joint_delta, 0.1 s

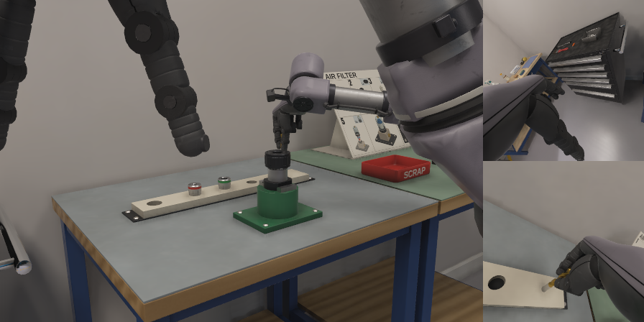R joints 9 40 89 0 -82 69, 471 -629 103, 3 -10 -99, 34 -93 11, 5, tips 15 34 125, 21 54 126, 5 54 126, -11 40 66, -27 38 60. L joints 39 0 112 0 -114 0, 560 272 291, 0 0 -100, -100 0 0, 96, tips 15 12 123, 26 -105 124, 5 -106 125, -16 -106 122, -40 -102 103. Torso joints 537. Base. Camera 451 490 330, 11 -97 -23, -99 -11 -2

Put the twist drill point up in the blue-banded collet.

R500500500500500500495t502517494i499492497m500495496r500500497l500500497 B500500500
